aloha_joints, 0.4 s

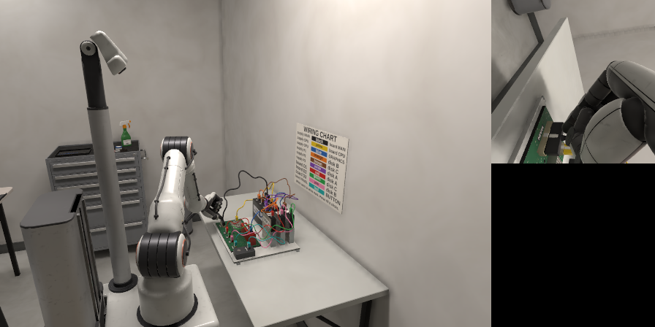R joints -70 47 97 48 -34 -68, 414 683 64, 69 9 -71, 2 99 14, 0, tips 30 62 114, 24 68 177, 9 62 106, -14 57 94, -32 55 85. Torso joints 535. Base. Camera 17 -750 814, 34 89 -29, 93 -36 -1
[-1.226, 0.820, 1.697, 0.834, -0.595, -1.180, 0.00, 0.030, 0.062, 0.114, 0.024, 0.068, 0.177, 0.009, 0.062, 0.106, -0.014, 0.057, 0.094, -0.032, 0.055, 0.085, 0.535, 0.000, 0.000, 0.000]

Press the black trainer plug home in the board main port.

[-1.242, 0.790, 1.728, 0.860, -0.598, -1.193, 0.00, 0.031, 0.063, 0.114, 0.024, 0.069, 0.177, 0.009, 0.062, 0.106, -0.014, 0.057, 0.095, -0.032, 0.056, 0.085, 0.535, 0.000, 0.000, 0.000]
